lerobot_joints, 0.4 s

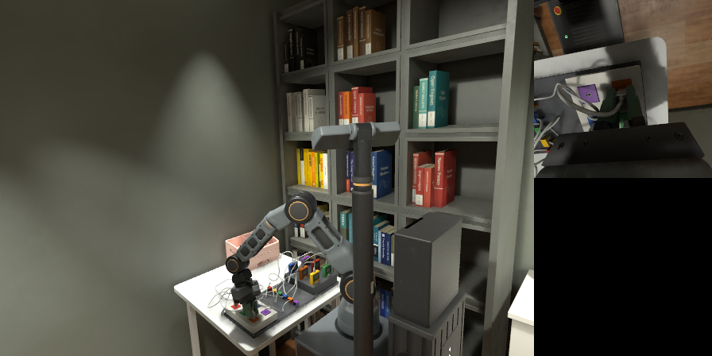R joints -31 29 109 12 60 -156, 371 222 70, -34 0 -94, 1 100 0, 15. Torso joints 400. Base. Camera -459 832 762, 74 -65 -18, -67 -74 -6
{"j1.pos": -30.6, "j2.pos": 28.8, "j3.pos": 108.9, "j4.pos": 11.7, "j5.pos": 60.2, "j6.pos": -156.2, "grip.pos": 16, "t1.pos": 399.9, "forward.pos": 0.0, "left.pos": 0.0, "turn_left.pos": 0.0}

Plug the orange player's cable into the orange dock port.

{"j1.pos": -30.7, "j2.pos": 29.5, "j3.pos": 109.0, "j4.pos": 11.7, "j5.pos": 59.3, "j6.pos": -156.4, "grip.pos": 6, "t1.pos": 399.8, "forward.pos": 0.1, "left.pos": 0.0, "turn_left.pos": 0.0}
